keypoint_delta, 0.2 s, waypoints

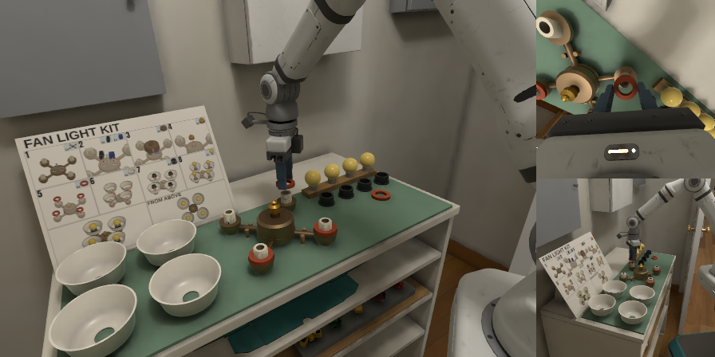R 18 331 681, 0 100 0, 33 0 95, 43. Base. Camera 429, -3 43 90, 100 7 0

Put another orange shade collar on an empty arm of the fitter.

R501508499500501506496500498 B499500499
